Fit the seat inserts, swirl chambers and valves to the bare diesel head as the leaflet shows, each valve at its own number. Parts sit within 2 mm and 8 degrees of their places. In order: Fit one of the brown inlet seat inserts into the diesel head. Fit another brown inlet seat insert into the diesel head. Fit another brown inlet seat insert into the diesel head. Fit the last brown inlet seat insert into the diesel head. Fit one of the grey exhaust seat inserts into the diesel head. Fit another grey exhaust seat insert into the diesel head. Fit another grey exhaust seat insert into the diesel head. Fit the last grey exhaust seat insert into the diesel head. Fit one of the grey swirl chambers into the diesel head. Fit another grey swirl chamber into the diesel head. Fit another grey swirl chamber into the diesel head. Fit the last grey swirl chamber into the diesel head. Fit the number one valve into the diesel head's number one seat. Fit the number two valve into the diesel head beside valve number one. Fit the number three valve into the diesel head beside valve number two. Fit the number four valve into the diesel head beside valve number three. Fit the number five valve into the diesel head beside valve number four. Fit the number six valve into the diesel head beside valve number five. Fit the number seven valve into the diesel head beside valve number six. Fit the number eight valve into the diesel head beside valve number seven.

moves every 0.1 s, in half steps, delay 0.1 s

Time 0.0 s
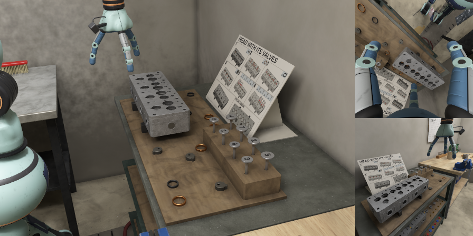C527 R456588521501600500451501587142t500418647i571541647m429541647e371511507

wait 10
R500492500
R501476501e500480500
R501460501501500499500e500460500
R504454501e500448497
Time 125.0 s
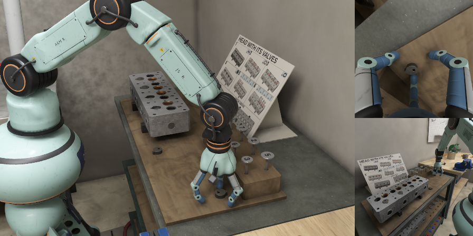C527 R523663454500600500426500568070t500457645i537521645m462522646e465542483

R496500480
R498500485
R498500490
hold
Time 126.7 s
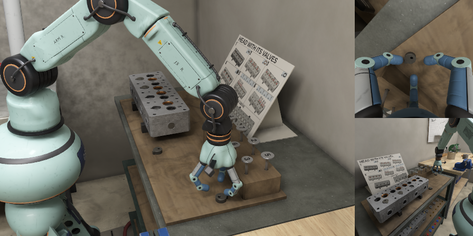C527 R523658455500600500433500574047t500468633i527515633m472516633e463539484

Rt500500501i500500499m501500500
Rt500502500i495498498m505497498
Rt500498500i505503502m496502501
hold
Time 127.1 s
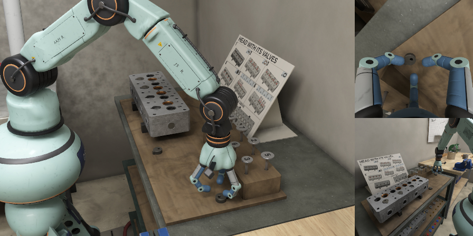C527 R523659455500600500433500574039t500470633i523513631m477513631e464540484

R503502500
R508510500
R514520497t500503499i497498500m503498500
R511528497
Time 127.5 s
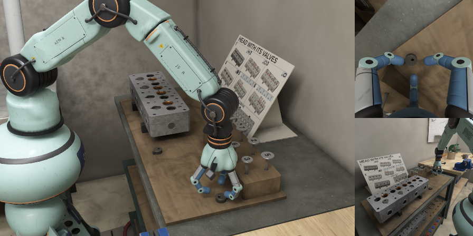C527 R525661455500600500433500574045t500470633i526515632m474515632e464541484

R506530500t500508500i492495500m508495500
R503520500t500502499i498499499m502499499
R500512500t500508496i490495494m510495494
Rt500503500i496498500m504498500
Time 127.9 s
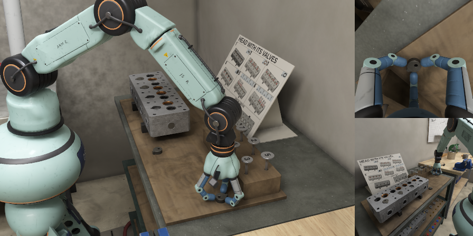C527 R526666455500600500433500574032t500475632i521512632m479512632e467545483

Rm502499502
Rt500500501i497498500m503498500
Rt500508495i487493491m513493491
Rt500515490i479488482m521488482
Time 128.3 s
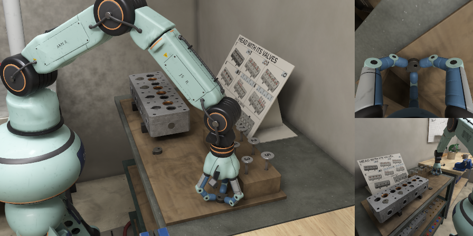C527 R526666455500600500433500574026t500478632i518510632m482510632e467545483

Rt500516489i479488481m521488481
Rt500515490i479488482m521488482
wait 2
R500496500
R500488500500502500500
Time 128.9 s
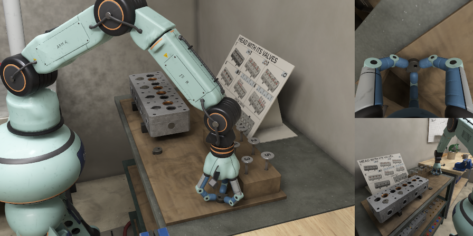C527 R526666455500600500433500574024t500479631i517510631m483510631e467546483

R497476506500514500500
R492470514500530500500
R487470523500536500500
R484472529501536501500
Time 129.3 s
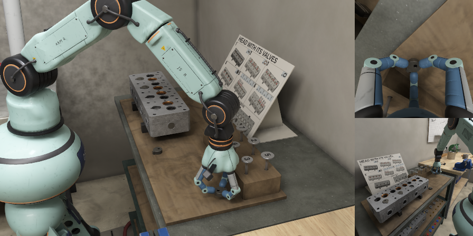C527 R525661457500600500445500584024t500479631i517510631m483510631e465542484

R483476530501536501500
R481478532499536501500
R483478533499536501500
R481480535501536501500
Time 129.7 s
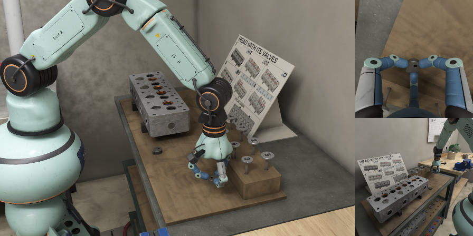C527 R521656464500600500470500595024t500479631i517510631m483510631e462535489

R480482533501536501500
R480482533500538500500
R481482535500536500500
R481484535501536501500
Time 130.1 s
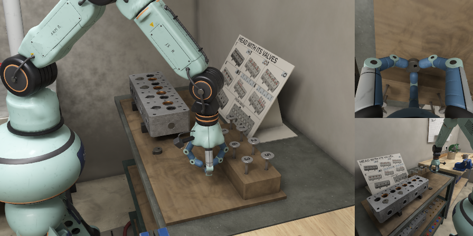C527 R517652471500600500498500600024t500479631i517510631m483510631e458529493

R481484535501536501500
R480484536499536501500
R480484536499536501500
R481484535501536501500
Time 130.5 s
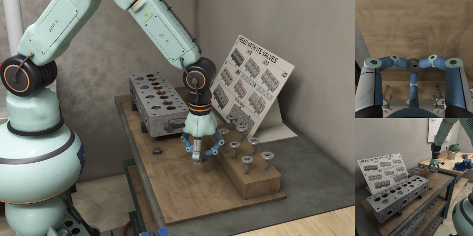C527 R513648479500600499526501597024t500479631i517510631m483510631e454524498

R480484533501536501500
R480484533500536500500
R480486536500536500500
R480486536500536500500
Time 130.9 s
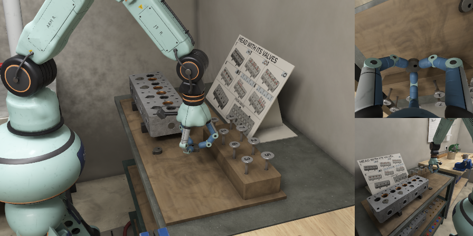C527 R509645487500600500552500586024t500479631i517510631m483510631e450520502

R481486535501536501500
R480486536501536501500
R480486536500536500500
R479486535500536500500
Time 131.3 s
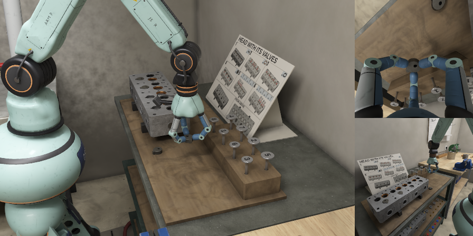C527 R504642495500600500573500568024t500479631i517510631m483510631e446516506

R481486535501536501500
R481486535501536501500
R480486536499536501500
R480488536499536501500
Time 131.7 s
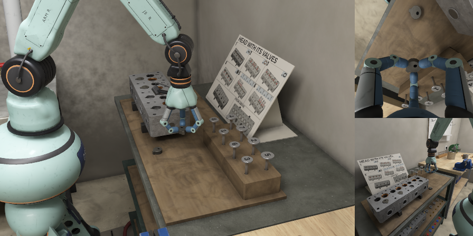C527 R500639503500600500589500545024t500479631i517510631m483510631e441513510

R480488536500536500500
R479488535501536501500
R480488536501536501500
R480488536500536500500
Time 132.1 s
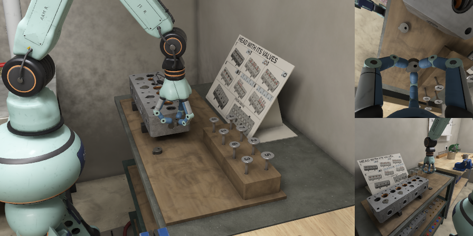C527 R496636511500600500598500519024t500479631i517510631m483510631e437510513

R480488536500536500500
R479488535501536501500
R480490536501536501500
R480490536500536500500i478489482m521487481
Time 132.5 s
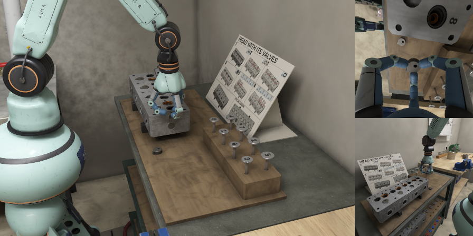C527 R491634519500600500600500491024t500479631i517510631m483510631e432508516

R479490538500536500500
R480490536500536500500
R480490536500536500500
R480492536500536500500
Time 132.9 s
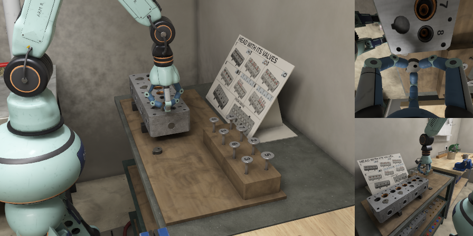C527 R487631528500600500593500464024t500479631i517510631m483510631e428506518

R479492538501536501500
R479494538501536501500
R480496536500538500500
R480496536500536500500
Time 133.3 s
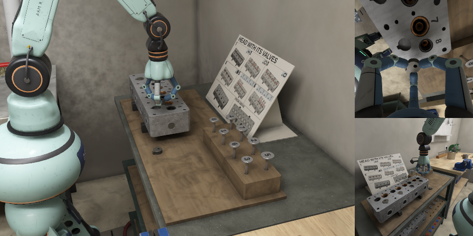C527 R483630536500600500579500439024t500479631i517510631m483510631e424505521

R480502536500536500500
R481510532500534500500
R489518520501520501500
R496524507
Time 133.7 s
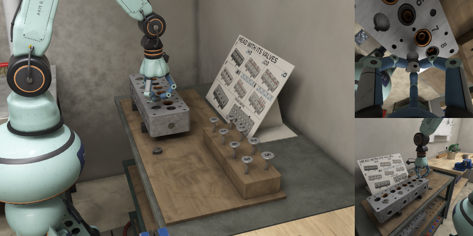C527 R479631544500600500561500421024t500479631i517510631m482510631e423505523

R500520500
R500512500500500500500
hold
R500502500
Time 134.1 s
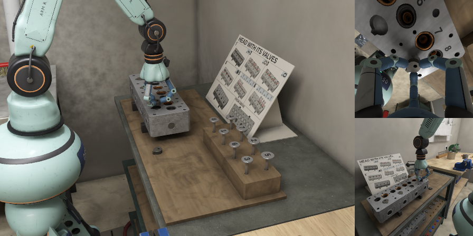C527 R479635544500600500560500420024t500479631i517510631m482510631e426506524

hold
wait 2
R500504500500504500500
R500508500500508500500
R500510500500506500500
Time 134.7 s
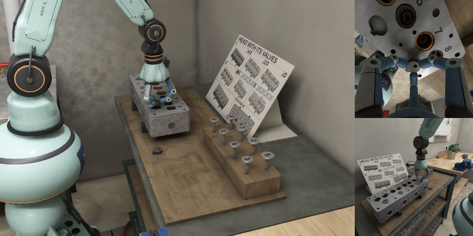C527 R479636544500600500560500420024t500479631i517510631m482510631e426506524

R500510500
R500510500
R500508500
R500506500
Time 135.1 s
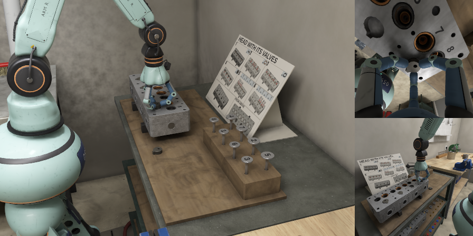C527 R479638544500600500557500418024t500479631i517510631m482510631e428507525

R500506500
hold
R500502500
hold
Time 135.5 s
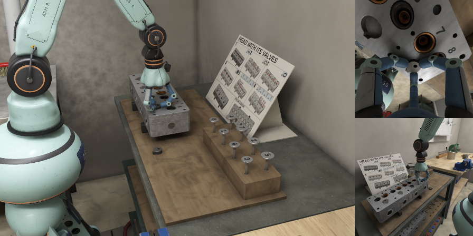C527 R479639544500600500557500418024t500479631i517510631m483510631e429507525

hold
Rt500508496i488494493m512493492
R500498500t500499500i499500500m501500500
Rt500498500i502501500m498501500
Rt500496500i503502500m497502500
hold
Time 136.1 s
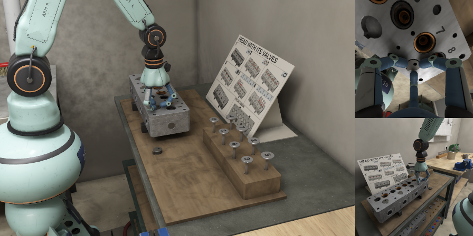C527 R479639544500600500557500418026t500478631i517510631m482510631e429507525

Rt500498501i503502501m497502501
R500498500i502501501m498501501
R500492500i502501501
R500484500
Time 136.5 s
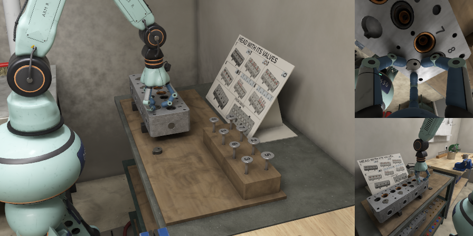C527 R479639544500600500557500418033t500475632i521512632m479512632e429507525

R500480500
R500478500
R500486500
hold
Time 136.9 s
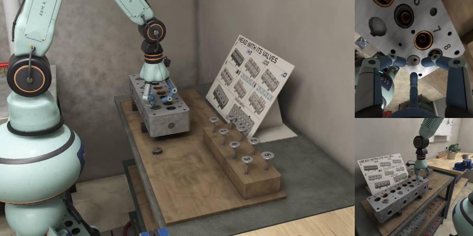C527 R479634544500600500557500418034t500475632i522513632m479512632e426506524

R500500500
Rt500506501i496497501m504498501
Rt500502500i498499500m502499500
Rt500508496i490494494m510494494
Rt500504500i496497500m504497500
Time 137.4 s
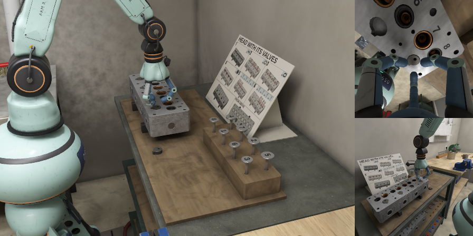C527 R479634544500600500557500418028t500478633i520511633m481511633e425506524

Rt500503501i497498501
Rt500501502i499499503m501500503
Rt500503501i497499501m502499501
Rt500503498i494497497m506497497
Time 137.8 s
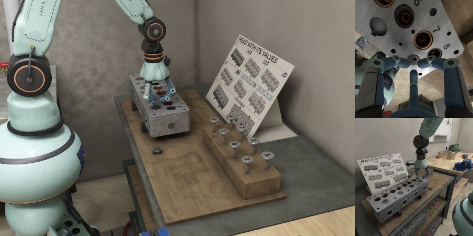C527 R479634544500600500557500418018t500482632i515508632m485508632e425506524

Rt500511493i485492489m515491489
Rt500503499i496498498m504498498
Rt500506497i493496496m507496496
Rt500496504i506504505m494505505
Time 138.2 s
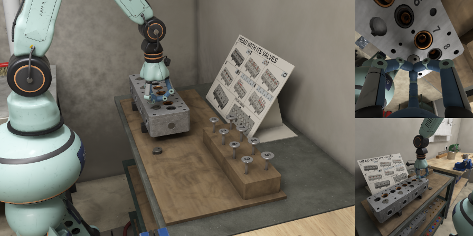C527 R479634544500600500557500418001t500489629i507504628m493503628e425506524

Rt500496503
hold
hold
hold
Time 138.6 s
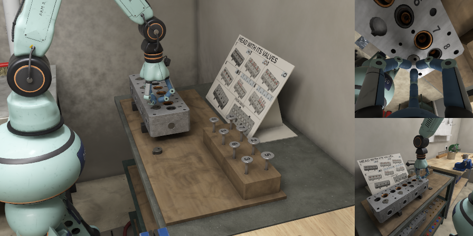C527 R479634544500600500557500418012t500486632i512507632m488507632e425506524

R500504500
R500506500
R500508500
R500508500
R499510499
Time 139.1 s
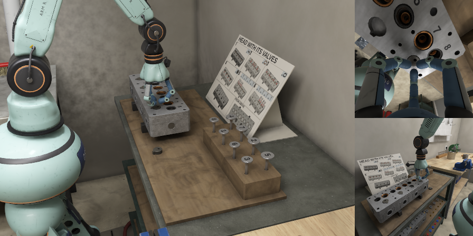C527 R479635544500600500557500418012t500486632i512507632m488507632e426506524

R499508499
R500508500
R500508500
R500506500
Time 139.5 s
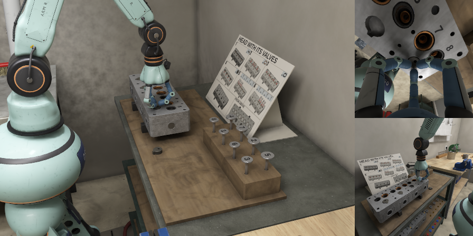C527 R479637544500600500557500418012t500486632i512507632m488507632e427507525

hold
R500502500
R500500500
R500496500
R500490500t500494500i505503500m495503500
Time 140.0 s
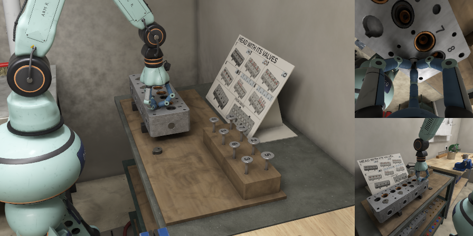C527 R479638544500600500557500418012t500486632i512507632m488507632e428507525

R500490500t500489501i510506500m490505501
R501492501i509505500
Rt500494500
R500500500
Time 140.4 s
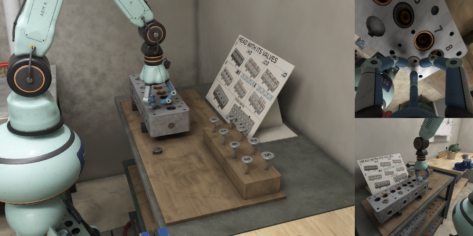C527 R479636544500600500557500418030t500477633i520511632m480511633e427506524

hold
hold
hold
R500486500t500495500i505503500m496503500
R500470500500502500500t500491505i515509512m486509512
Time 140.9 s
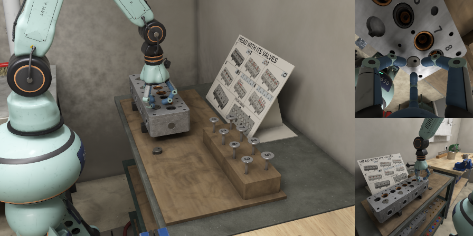C527 R479636544500600500557500418035t500474633i522513633m478512633e427506524

R499456499500516500500t500486512i514508513m486509513
R499446499500530500500t500488511
R498442496500536500500m496502503
R495440490500538500500t500497502
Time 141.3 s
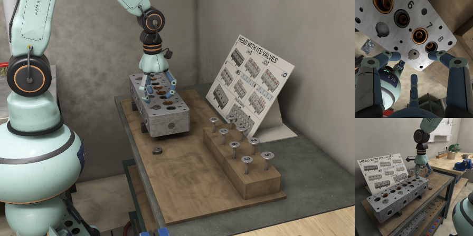C527 R478625543500600500544500410067t500460644i537521645m463522646e420503522

R491444483499536501500
R489448479499536501500t500498500
R488452472500536500500
R483458462500538500500
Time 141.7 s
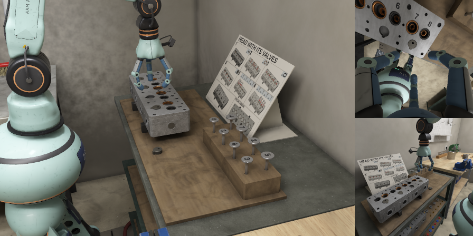C527 R476613539500600500517500401069t500457645i537521645m463522646e410500518

R479470455499536501500
R477482451499536501500
R477496448499536501500
R477510448499536501500
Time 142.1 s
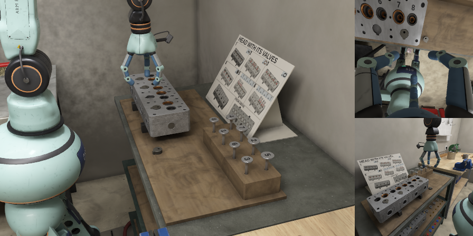C527 R472607529500600501489501401069t500457645i537521645m463522646e400499514

R479524455499536501500
R480536460497538500500
R485546467499538499500
R488552475500536500500
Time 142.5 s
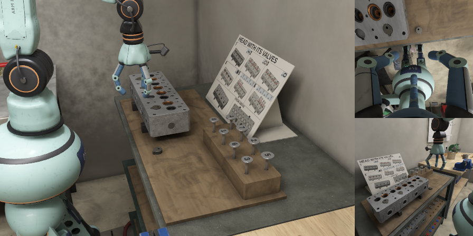C527 R467613520500600500461500408069t500457645i537521645m463522646e397498514

R491556481499536501500
R495558487497536500500
R497560494499538499500
R497560497500538500500
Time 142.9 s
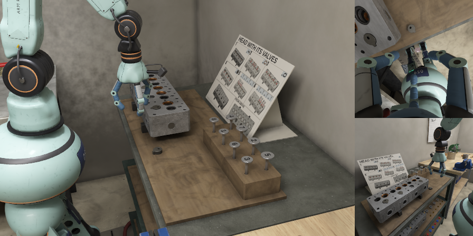C527 R465626516500600500437500422069t500457645i537521645m463522646e405499514

R499558499500536500500
R500560500499536499500
R500558500499536499500
R500560500500534500500
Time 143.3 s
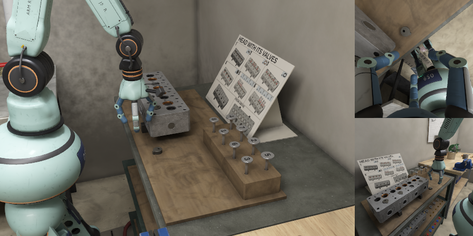C527 R465639516500600500418500443070t500457645i537521645m463522646e417502515

R500560500500520500500
R500556500
R500544500500502497500
R500530500
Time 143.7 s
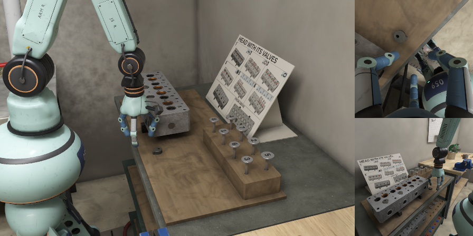C527 R465652516499600500411499454070t500457645i537521645m463522646e432508516

R500516500
R500506500
R500502500
hold
